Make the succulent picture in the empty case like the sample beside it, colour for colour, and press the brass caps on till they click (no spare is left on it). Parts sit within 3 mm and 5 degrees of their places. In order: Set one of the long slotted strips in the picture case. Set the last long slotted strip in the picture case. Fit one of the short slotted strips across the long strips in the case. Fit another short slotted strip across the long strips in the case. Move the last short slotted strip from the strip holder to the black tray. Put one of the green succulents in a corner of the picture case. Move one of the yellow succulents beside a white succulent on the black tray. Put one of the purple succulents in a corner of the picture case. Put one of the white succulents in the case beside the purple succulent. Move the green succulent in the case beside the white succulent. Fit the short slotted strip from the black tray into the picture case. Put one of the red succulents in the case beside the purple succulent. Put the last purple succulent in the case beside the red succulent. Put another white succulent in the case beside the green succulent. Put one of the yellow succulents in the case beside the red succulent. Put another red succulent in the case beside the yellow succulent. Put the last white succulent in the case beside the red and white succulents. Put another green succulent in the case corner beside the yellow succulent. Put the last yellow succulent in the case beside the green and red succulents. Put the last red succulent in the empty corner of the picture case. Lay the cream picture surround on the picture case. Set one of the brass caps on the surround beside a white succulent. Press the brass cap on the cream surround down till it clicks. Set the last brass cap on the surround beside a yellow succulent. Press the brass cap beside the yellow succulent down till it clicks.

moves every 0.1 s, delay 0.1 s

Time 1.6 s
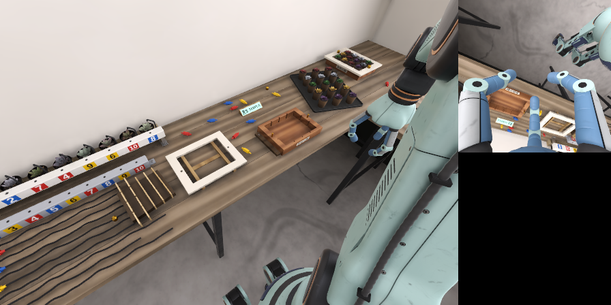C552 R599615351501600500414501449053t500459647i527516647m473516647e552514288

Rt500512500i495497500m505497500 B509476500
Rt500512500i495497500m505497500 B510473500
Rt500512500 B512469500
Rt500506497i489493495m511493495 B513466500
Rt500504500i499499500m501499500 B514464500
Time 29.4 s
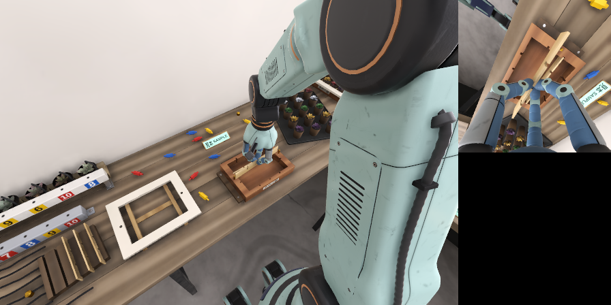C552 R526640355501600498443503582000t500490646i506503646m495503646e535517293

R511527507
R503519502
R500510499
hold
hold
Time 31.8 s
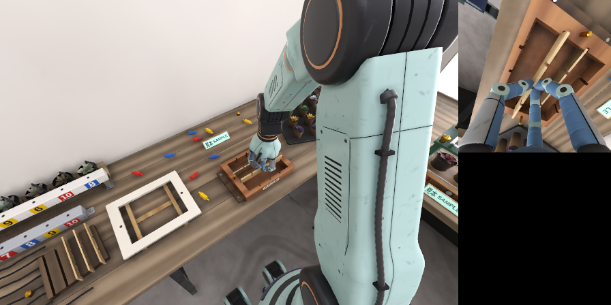C552 R530655358501600497446502584000t500490646i506503646m495503646e534523305

R501508500
R500507500
R500506500
R501505501
hold
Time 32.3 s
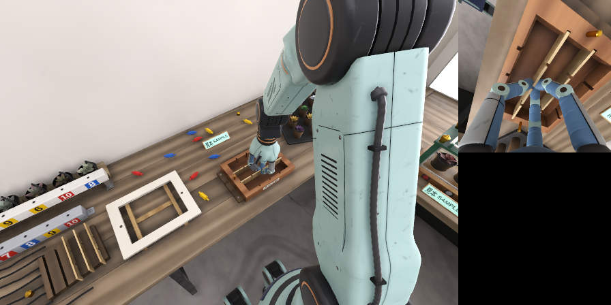C552 R530659358501600497446503584000t500490646i506503646m496504646e534525308

hold
R500500500
hold
Rt500517490i479488484m519488484
Rt500506497i492496495m507496495
R500499500t500499500i501500500m499500500
R500498500t500497500i503501500m498501500
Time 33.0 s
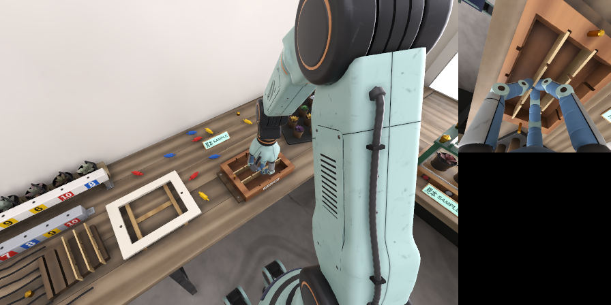C552 R530659358501600497446503584000t500489646i506504646m495504646e534525308

R500497500t500495500i504502500m496502500
R500493500t500493500i507503500m493504500
R500488500t500495500i506503500m492504500
R500482500t500499500
R499477499
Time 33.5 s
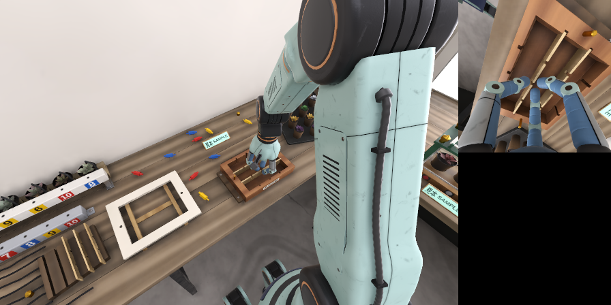C552 R530656358501600498446502584016t500481646i513507646m488508646e534524306

R494471496i501501501m499500501
R487469493500499500500
R476479488500492500500
R466491482500485500500
R455498476500481500500
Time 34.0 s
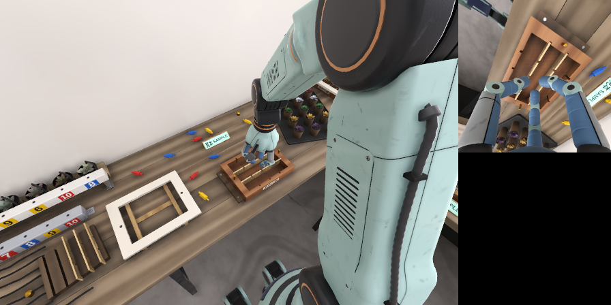C552 R524642355501600498442502582019t500482646i515509647m485509647e534518295

R448500472499480501500
R445500471499480501500
R444500470500480501500
R443500469500479501500
R443500470499479501500
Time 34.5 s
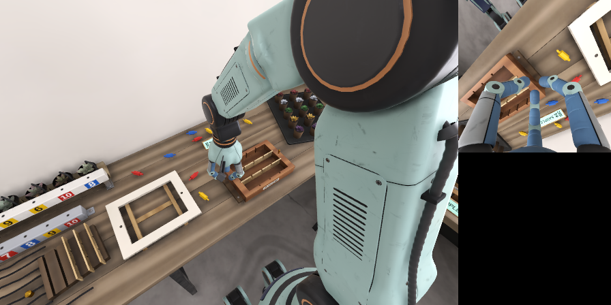C552 R496641340502600499417502555019t500482646i515509647m485509647e528516289

R443501470499479501500
R444501471500480501500
R443501470500479501500
R443500470499479501500
R443500470499480502500
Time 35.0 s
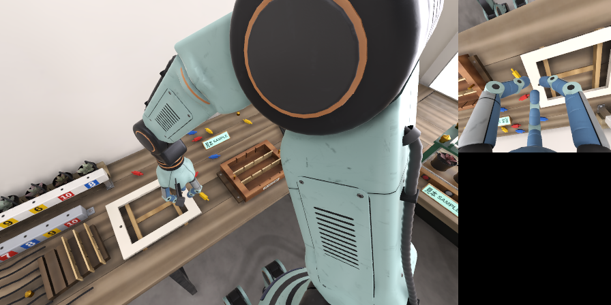C552 R466641324502600500402502519019t500482646i515509647m485509647e517519287

R442500470499480502500
R442501471499479501500
R442501470500479501500
R443501471500480501500
R444500471499480501500
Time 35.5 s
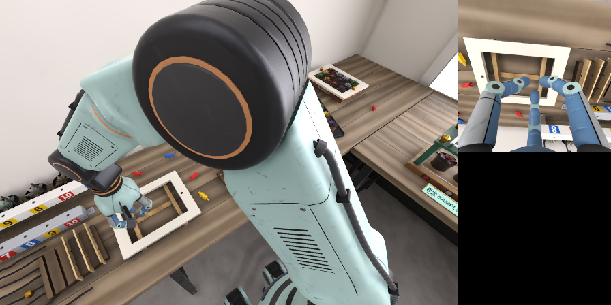C552 R434641308501600500402501481019t500482646i515509647m485509647e500526285

R443500470499479501500
R444500470500479502500
R446501472500480502500
R451503475500481501500
R466512483500487501500
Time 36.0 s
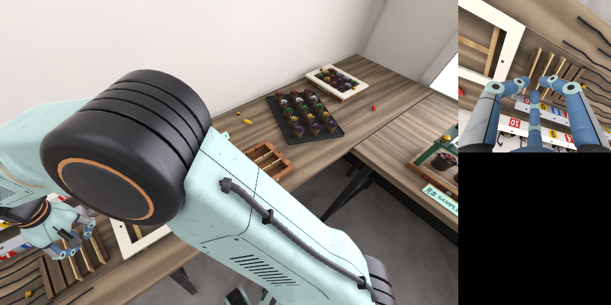C552 R404641292501600500416501446019t500482646i515509647m485509647e481540280

R478521489500493501500
R490522495
R498517499
R500510501
hold
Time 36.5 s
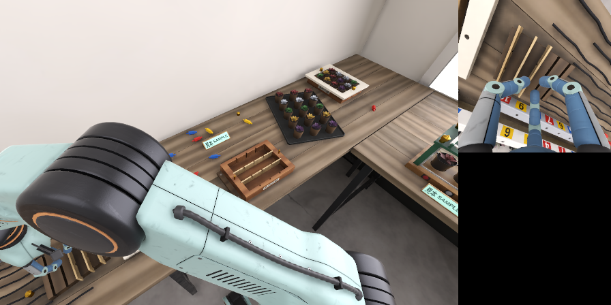C552 R394650286500600500424500435019t500482646i515509647m485509647e472550277

hold
hold
hold
R501504500
R500508500
R500513500
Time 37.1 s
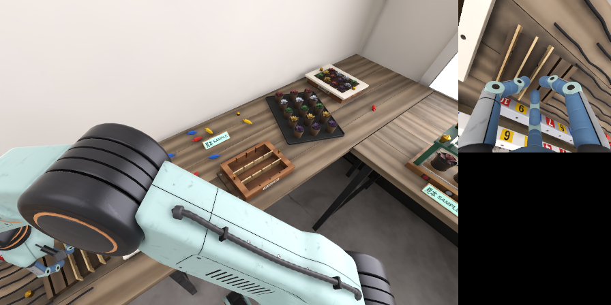C552 R394652286500600500424500436019t500482646i515509647m485509647e472551277

R500515500
R500513500
R500509500
R500505500
hold
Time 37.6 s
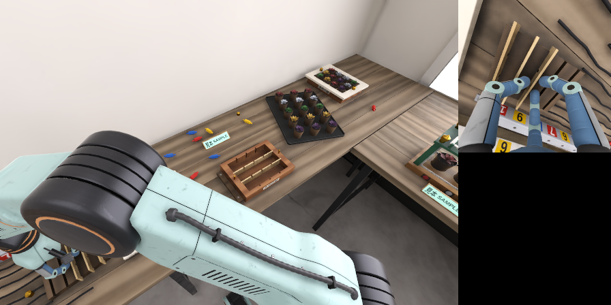C552 R394658286500600500424500436019t500482646i515509647m485509647e470554278

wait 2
Rt500504501i495497500m505497500
hold
Rt500505500i495497500m505497500
Rt500506499i495497499m505497499
Rt500506500i495497500m505497500
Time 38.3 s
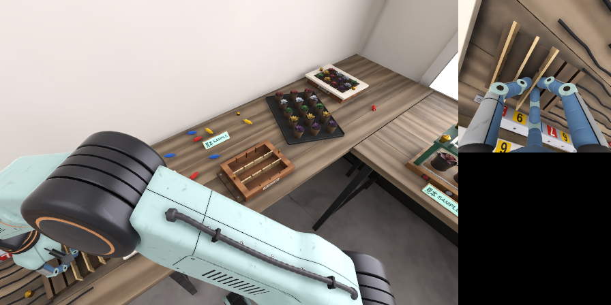C552 R394659286500600500424500436008t500487647i510506647m490506647e470554278

Rt500501500i499499500m505497500
Rt500505497i494495496m506495496
Rt500515491i483489487m516489487
Rt500523485i475485479m523485479
Rt500524485i475484479m524485479
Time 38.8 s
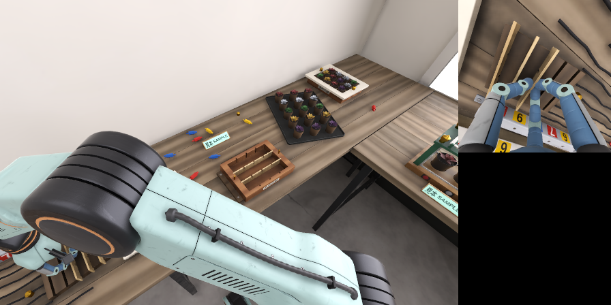C552 R394659286500600500424500436000t500489647i506504646m495504646e470554278

R500495500i475485479m523485480
R500487500t500522486m524485479
R500475500
R501462500
R510459506
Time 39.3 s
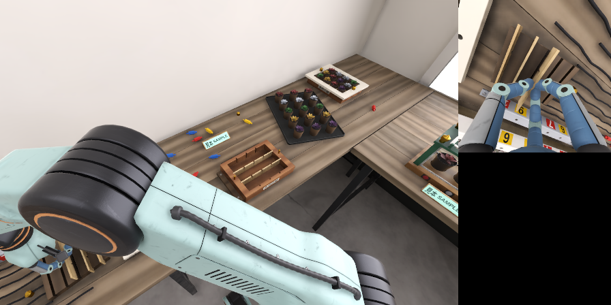C552 R394651286500600500424500436000t500490646i506504645m495504645e472551277

R526468515
R539482523500501499500
R546492526
R549498527500501499500
R550500528500502499500
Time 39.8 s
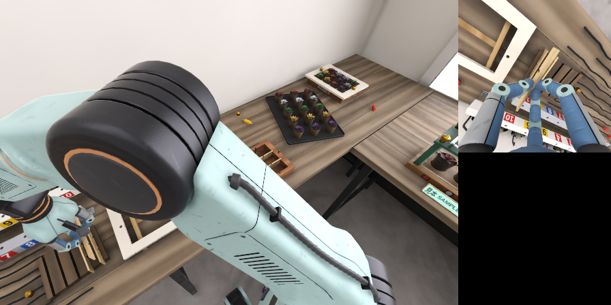C552 R411639296500600500423500436000t500490646i506504645m495504645e485536281

R550500529
R549500528
R549500528501501499500
R548500527501502499500
R549500528
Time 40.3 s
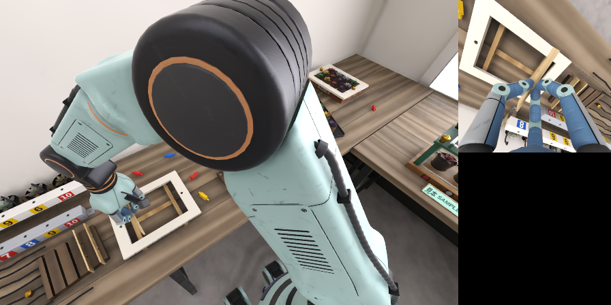C552 R438639312500600501421501438000t500490646i506504645m495504645e502525285

R548500527500501499500
R548500527
R548500528501501499500
R547500528
R547500527501501499500
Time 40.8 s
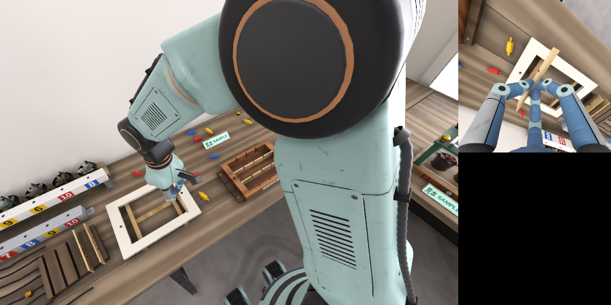C552 R464639327501600501420501440000t500490646i506504645m495504645e516519287

R549500528500502499500
R549500528
R548500528501501499500
R548500528501501499500
R548500528501501499500
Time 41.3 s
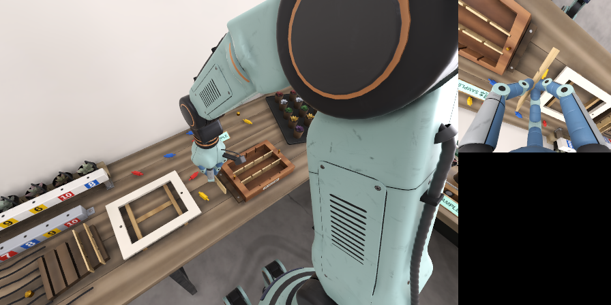C552 R491639342501600501419502442000t500490646i506504645m495504645e526517288

R548500528501501499500
R549500529501501499500
R548500529501501499500
R548500529501501499500
R549500529
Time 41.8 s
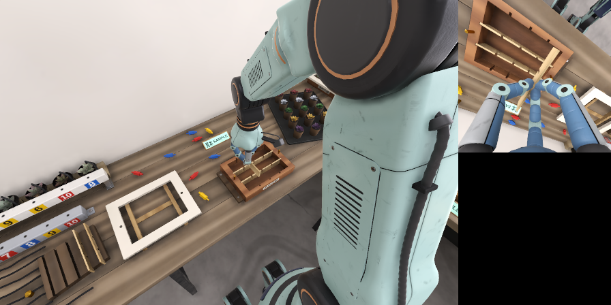C552 R517639357502600502418502443000t500490646i506504645m495504645e532517293

R543507526500501499500
R533519520
R521526513501501498500
R509523506
R501515501
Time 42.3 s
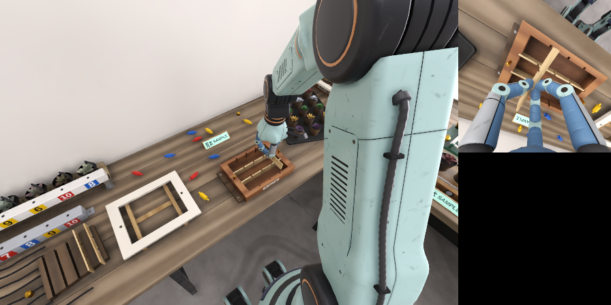C552 R536647367503600502417503445000t500490646i506504645m495504645e537522303

R499507500500500500500
hold
hold
hold
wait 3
R500503500
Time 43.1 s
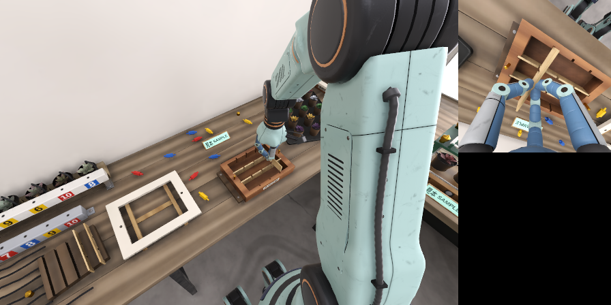C552 R536650367503600502417503445000t500490646i506504645m495504645e536523306

R500505500500501501500
R500505500
R500505499
R499506499
R499506500
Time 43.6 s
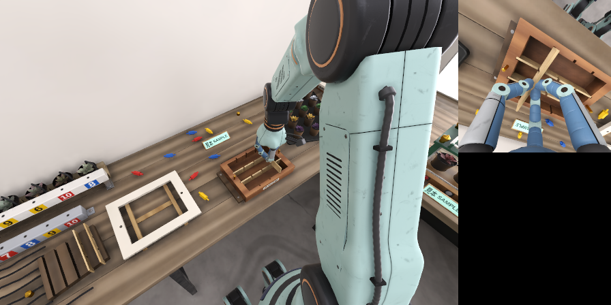C552 R536652367502600502416503445000t500490646i506504645m495504645e536524308

R500505500
R500503500
R500502500
hold
R500501500
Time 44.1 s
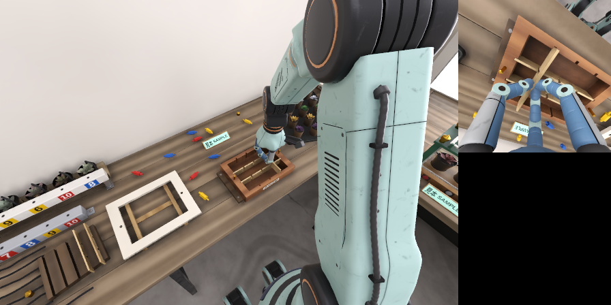C552 R535654367502600502416503445000t500490646i506504645m495504645e536525309

hold
hold
hold
R501502501
R501504501
R501505501
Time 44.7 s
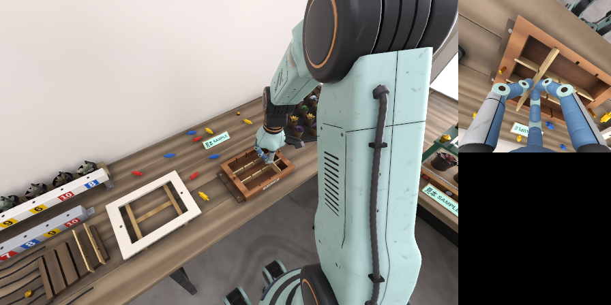C552 R536655367502600502416503445000t500490646i506504645m495504645e536525309

R501507500
R500508500
R499507500i475484479
hold
R500501499
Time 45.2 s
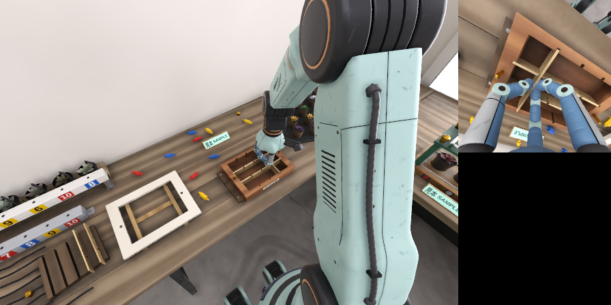C552 R535658367502600502416503445000t500490646i506504645m495504645e536527312

hold
hold
Rt500517490i480488485m519488485
R500499500t500506497i493496496m507496496
Rt500499500i501500500m499500500
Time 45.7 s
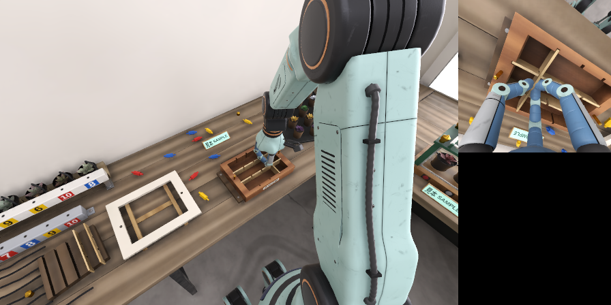C552 R535658367502600502416503445000t500490646i506504645m495504645e536527312

R500498501t500497500i503501500m498501500
R500494501t500496500i504502500m496502500
R500488500t500494499i506503500m493503500
R500482499t500496500i506503501m492503501
R499478499i505502501
